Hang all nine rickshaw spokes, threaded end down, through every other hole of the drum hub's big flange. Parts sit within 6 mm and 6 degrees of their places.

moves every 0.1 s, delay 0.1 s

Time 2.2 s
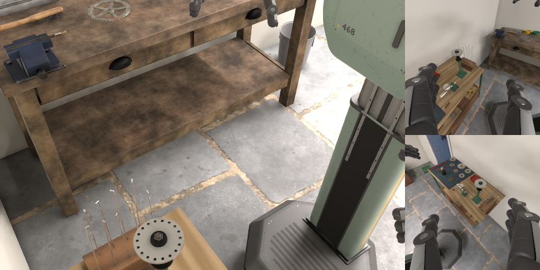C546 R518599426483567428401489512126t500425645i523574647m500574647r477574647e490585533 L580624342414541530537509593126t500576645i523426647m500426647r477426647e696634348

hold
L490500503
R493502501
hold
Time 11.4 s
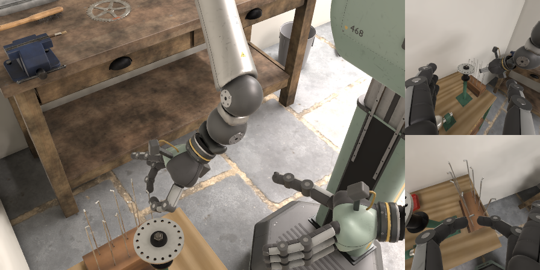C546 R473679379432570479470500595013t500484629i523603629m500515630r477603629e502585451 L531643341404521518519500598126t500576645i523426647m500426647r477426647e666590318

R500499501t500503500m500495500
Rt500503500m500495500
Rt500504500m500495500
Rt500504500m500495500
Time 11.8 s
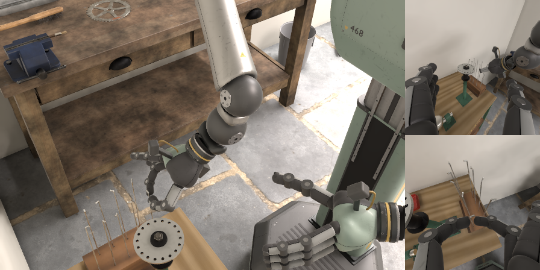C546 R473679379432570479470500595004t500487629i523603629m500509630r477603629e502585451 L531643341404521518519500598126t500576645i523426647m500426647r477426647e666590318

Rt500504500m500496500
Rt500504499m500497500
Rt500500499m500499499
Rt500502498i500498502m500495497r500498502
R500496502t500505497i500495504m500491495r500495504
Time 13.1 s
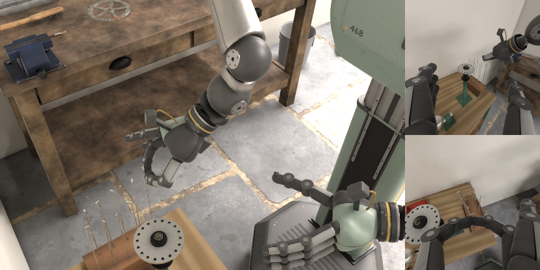C546 R473658379432570479470500595000t500491629i523590639m500505631r477590639e504571456 L531643342404521518519500598126t500576645i523426647m500426647r477426647e666591318

R501455501500501500500i500496502m500490494r500496502e516468505
R501455500500502500500
R501455497500502500500e518476501
R501456491500502501500i500496502r500496502e525476494
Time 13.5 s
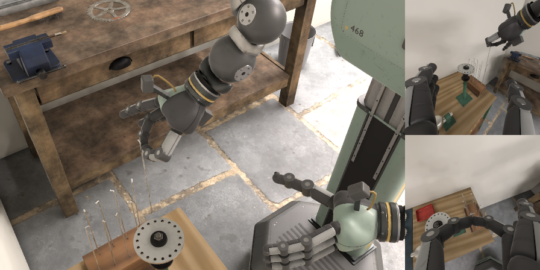C546 R473638378432570480472500596000t500491629i523586642m500505631r477586642e511557459 L532643341404521518519500598126t500576645i523426647m500426647r477426647e666590318

R503456483e525482487
R505456475500501501500i500496502r500496502e529486480
R505457471500502501500e535488474
R504466472500502501500i500497501r500497501e530497472
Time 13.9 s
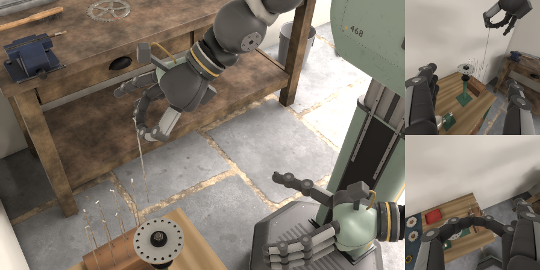C546 R474619371431570481474500597000t500491629i523582643m500505631r477582643e522547455 L531643342404521518519500598126t500576645i523426647m500426647r477426647e666591318

R503474474e524504473
R502486481i500497501r500497501
R502495488499501501500
R501500495
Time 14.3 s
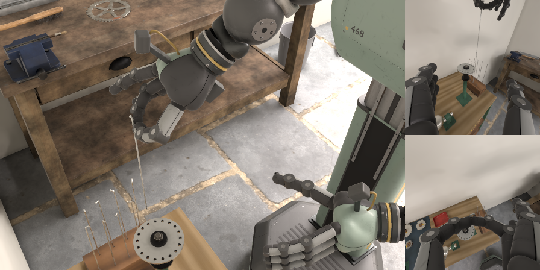C546 R475608359430569483476499597000t500491629i523579644m500505631r477579644e533547445 L532644341404521518518500598126t500576645i523426647m500426647r477426647e666590318

R500502500
R500502502
R501503502
R501502502
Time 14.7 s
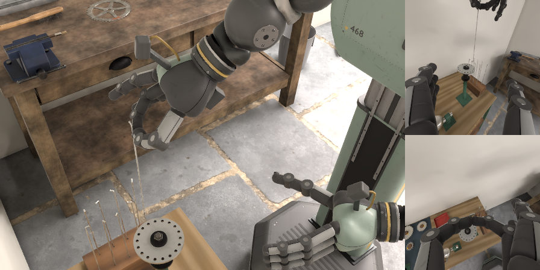C546 R475609357429569483477500597000t500491629i523578645m500505631r477578645e534548442 L531643342404521518519500598126t500576645i523426647m500426647r477426647e666590318

R501501502
hold
R500500502
hold
hold
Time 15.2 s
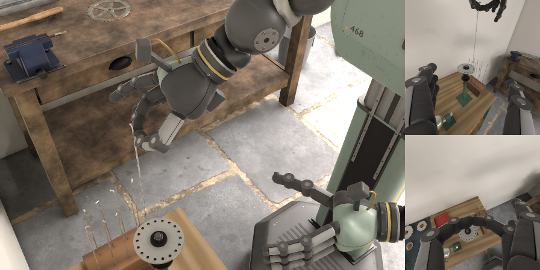C546 R476610357429568483477500597000t500491629i523578645m500505631r477578645e534549442 L531643341404521518519500598126t500576645i523426647m500426647r477426647e666590318

R501499502
hold
R502499500
R502499499
R502501499
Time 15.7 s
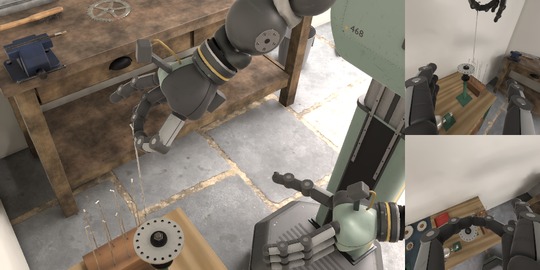C546 R476609356429568483477500597000t500491629i523578645m500505631r477578645e534549442 L531643341404521518519500598126t500576645i523426647m500426647r477426647e666590318

R502503499
R501506500
R501508501
R501509502
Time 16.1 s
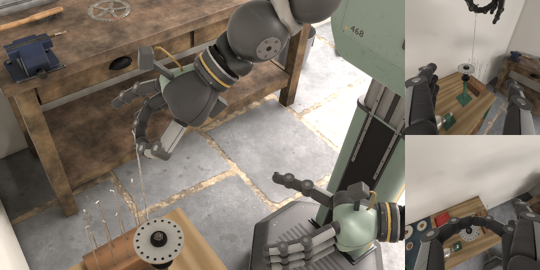C546 R476612355429569483477500597000t500491629i523578645m500505631r477578645e534550440 L531643341404521518519500598126t500576645i523426647m500426647r477426647e666590318

R500509502
R500506502
R500503502
hold
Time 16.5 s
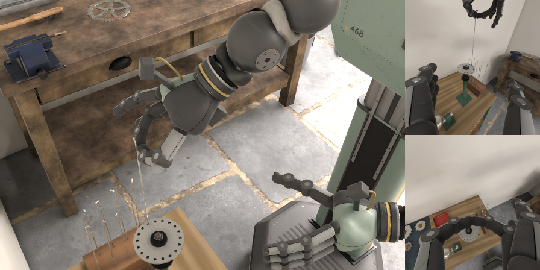C546 R476615355429568483477500597000t500491629i523578645m500505631r477578645e533551440 L531643341404521518519500598126t500576645i523426647m500426647r477426647e666590318

R501500503
hold
hold
R500502502500500499500
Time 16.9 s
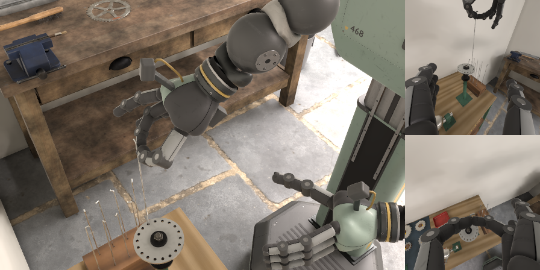C546 R476616355429568483477500597000t500491629i523578645m500505631r477578645e533551440 L531643341404521518519500598126t500576645i523426647m500426647r477426647e666590318

R500507502
R500518502
R500530503
R500543504
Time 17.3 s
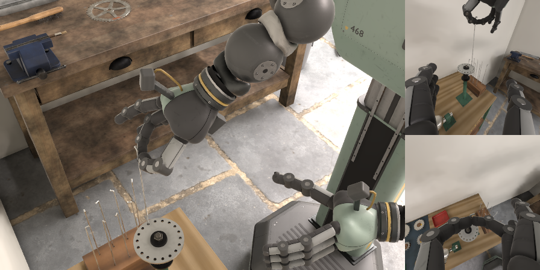C546 R476622355430569483477500597000t500491629i523578645m500505631r477578645e532553440 L531643341404521518519500598126t500576645i523426647m500426647r477426647e666590318

R499550504
R499553504e486530489
R500552503e485533490
R500545503e488530491
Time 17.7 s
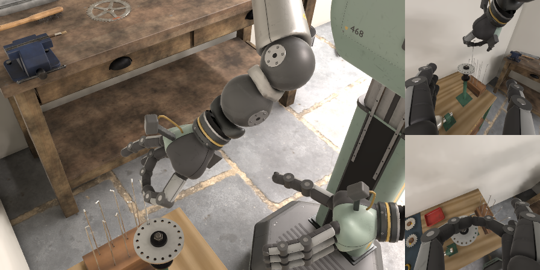C546 R476644356430569483476500597000t500491629i523578645m500505631r477578645e526562437 L531643341404521518519500598126t500576645i523426647m500426647r477426647e666591318

R500536503e490527493
R501522503e492521496
R501510503e495513498
R500503503e498508497
